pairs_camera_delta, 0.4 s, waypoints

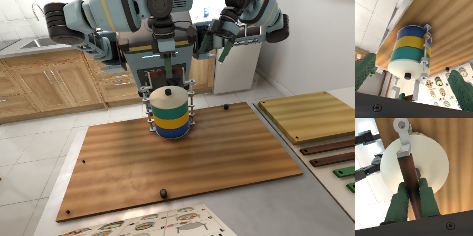R -31 -161 595, 7 76 65, 15 64 -76, 17. L 136 -257 675, -40 85 36, 54 53 -66, 110. Base. Camera 1410, -7 -75 -66

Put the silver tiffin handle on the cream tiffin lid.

R: position x=-1 y=+11 z=+8 rotation rx=+0.7 ry=-0.5 rz=+0.1 grip=-17 | L: position x=+0 y=+0 z=+0 | base forward=+0 left=+0 turn_left=+0.0
